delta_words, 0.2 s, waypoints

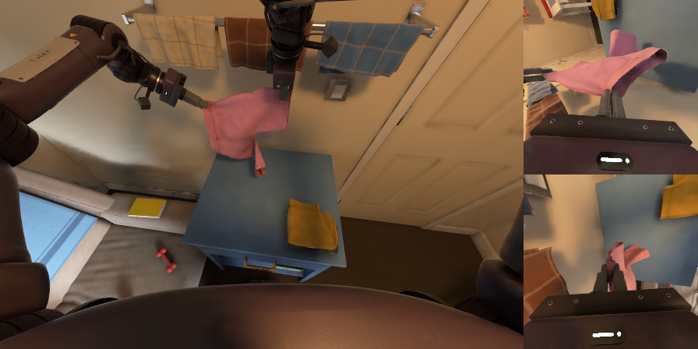R 62 259 482, 6 94 34, -15 35 -93, 9. L -189 321 524, 79 61 10, -60 72 36, 2. Base. Camera 703, 0 80 60, 100 0 0

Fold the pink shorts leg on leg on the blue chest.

R near 1 close 4 L right 0 tipaway 0 open 2 B500500500
